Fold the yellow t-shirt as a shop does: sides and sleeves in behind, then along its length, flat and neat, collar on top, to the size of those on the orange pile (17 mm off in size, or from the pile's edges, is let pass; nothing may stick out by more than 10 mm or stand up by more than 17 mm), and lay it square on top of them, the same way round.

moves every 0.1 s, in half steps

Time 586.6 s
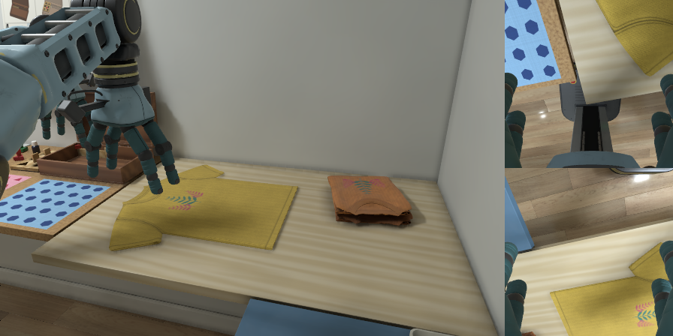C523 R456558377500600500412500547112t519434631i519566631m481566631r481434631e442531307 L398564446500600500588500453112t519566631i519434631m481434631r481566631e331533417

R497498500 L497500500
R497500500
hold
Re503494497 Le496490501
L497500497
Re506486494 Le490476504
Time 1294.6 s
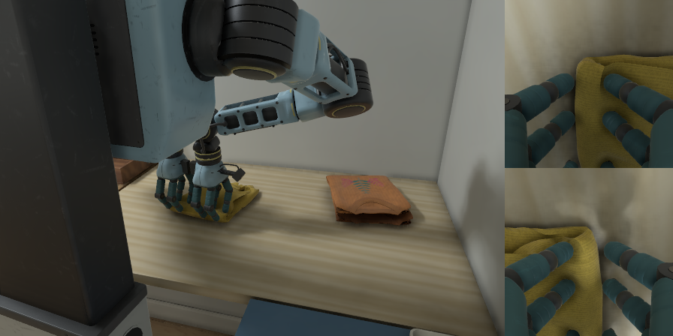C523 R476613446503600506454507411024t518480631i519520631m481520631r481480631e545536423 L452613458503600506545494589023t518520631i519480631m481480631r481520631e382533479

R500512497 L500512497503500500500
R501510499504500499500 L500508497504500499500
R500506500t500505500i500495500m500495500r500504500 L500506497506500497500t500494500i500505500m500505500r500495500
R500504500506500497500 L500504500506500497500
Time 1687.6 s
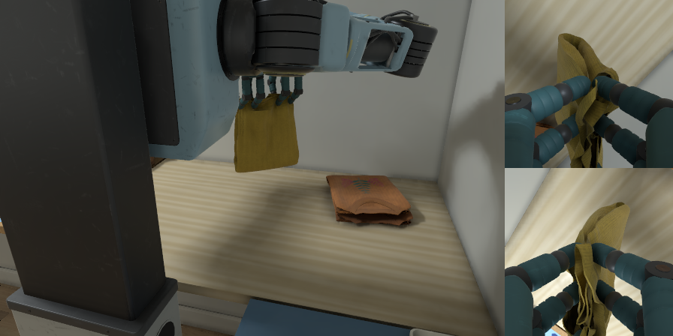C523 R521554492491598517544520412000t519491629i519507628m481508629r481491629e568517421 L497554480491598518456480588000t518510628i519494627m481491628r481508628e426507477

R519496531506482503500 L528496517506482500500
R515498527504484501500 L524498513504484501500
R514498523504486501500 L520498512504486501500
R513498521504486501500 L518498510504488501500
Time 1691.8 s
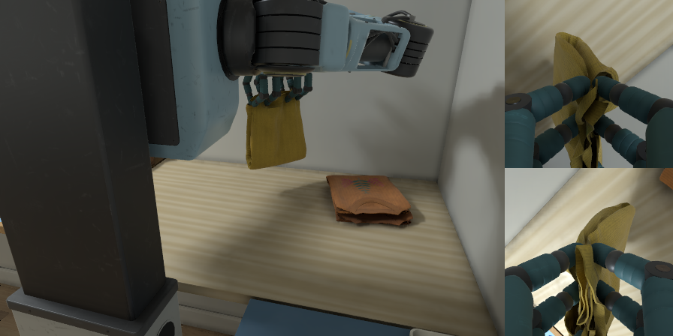C523 R526554500486597520556524421000t519491629i519507628m481508629r481491629e567516422 L504554485486597520444476579000t518510628i519494627m481491628r481508628e435506472

Re507422493 Le500502500
Re501418496
Re496416496
Re490418496
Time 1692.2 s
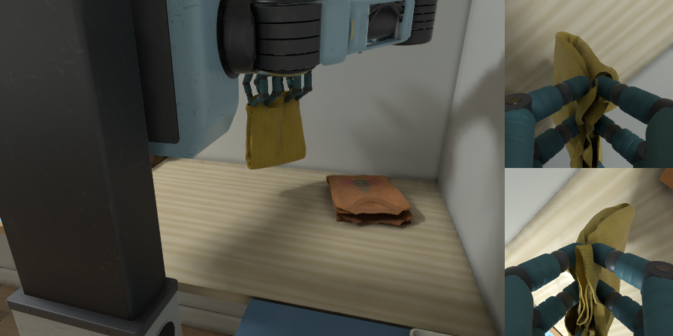C523 R526554500486597520556524421000t519491629i519507628m481508629r481491629e568502421 L504554485486597520444476579000t518510628i519494627m481491628r481508628e435506472

Re483418497
R497498497e476418498
R497498497500498500500e467418501
Re462420501
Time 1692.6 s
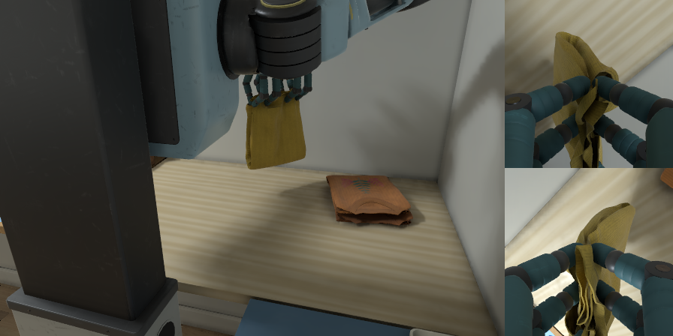C523 R525554500486597520556524421000t519491629i519507628m481508629r481491629e565488420 L504554485486597520444476579000t518510628i519494627m481491628r481508628e435506472

Re460432502
hold
hold
R499498499
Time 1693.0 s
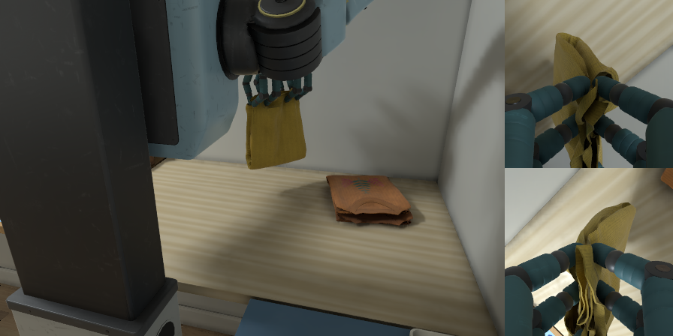C523 R526554500486597520557524421000t519491629i519507628m481508629r481491629e560479420 L504554485486597520444476579000t518510628i519494627m481491628r481508628e435506472

hold
hold
R497498497
hold
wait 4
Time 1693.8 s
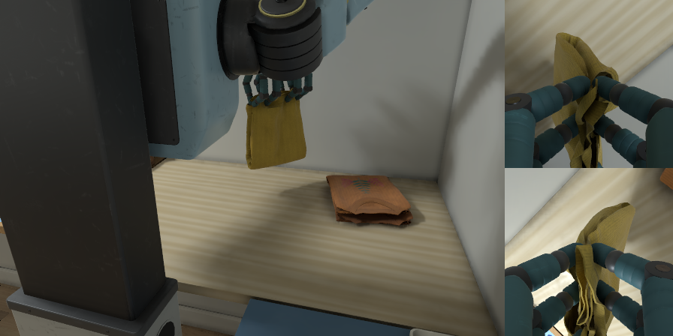C523 R526554500486597520557524421000t519491629i519507628m481508629r481491629e560479420 L504554485486597520444476579000t518510628i519494627m481491628r481508628e435506472

hold
B500500496
B502500485
B503500471
B505500458
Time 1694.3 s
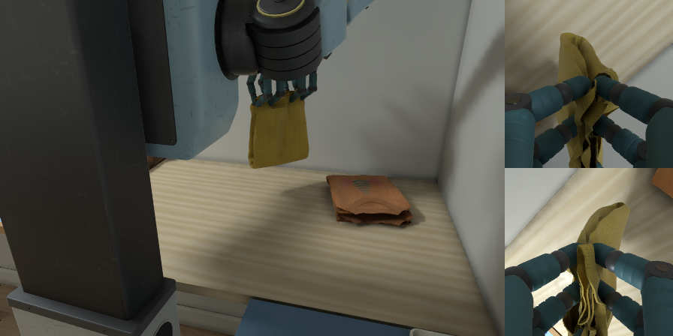C523 R529554499486597520555524420000t519491629i519507628m481508629r481491629e562479417 L507554484487597520446476581000t518510628i519494627m481491628r481508628e439506473

B506500446
B508501436
B508501429
B509500424
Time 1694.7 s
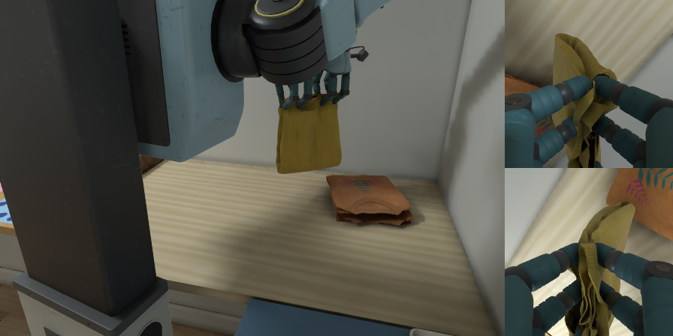C523 R548554487489597522541524412000t519491629i519507628m481508629r481491629e567479400 L524554476490597522460476588000t518510628i519494627m481491628r481508628e456506477

B509500422
B509500422
B508500425
B508500431
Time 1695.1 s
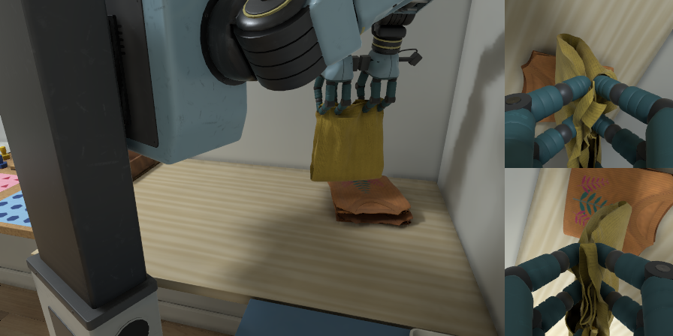C523 R573554464495597524518524405000t518491629i519507628m481508629r481491629e570479377 L547554459496597524483476595000t518510628i519494627m481491628r481508628e479506477

B507500439
B506500449
B504500461
R496498501500502500500 B503500475
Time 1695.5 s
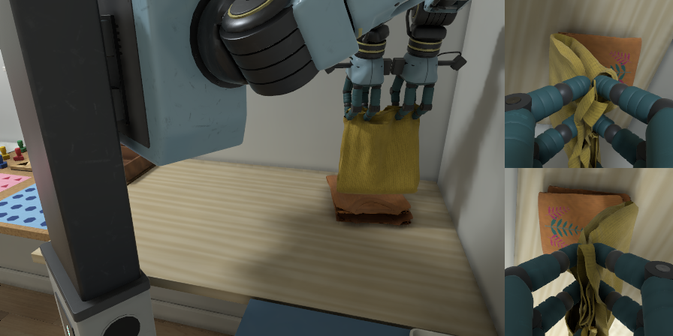C523 R585554447499597524503524403000t518491629i519507628m481508629r481491629e569479361 L559554446499597524497476597000t518510628i519494627m481491628r481508628e494506474

B501500489
hold
hold
hold
